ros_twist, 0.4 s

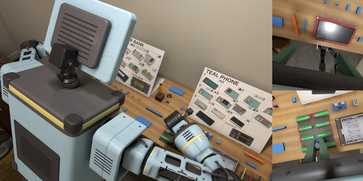R 379 -323 118, 43 0 -90, 1 -100 0, 10. L 354 239 156, 0 0 -100, 0 -100 0, 110. Base. Camera -215 -507 1075, 53 40 -75, 59 -81 -1

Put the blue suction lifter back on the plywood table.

right_twist: {linear: {x: -0.025, y: -0.243, z: 0.005}, angular: {x: -0.01, y: -0.02, z: 0.00}}
right_gripper: {position: 0.000}
left_twist: {linear: {x: 0.000, y: 0.000, z: 0.000}, angular: {x: 0.00, y: 0.00, z: 0.00}}
left_gripper: {position: 0.110}
cmd_vel: {linear: {x: 0.000, y: 0.000}, angular: {z: 0.000}}
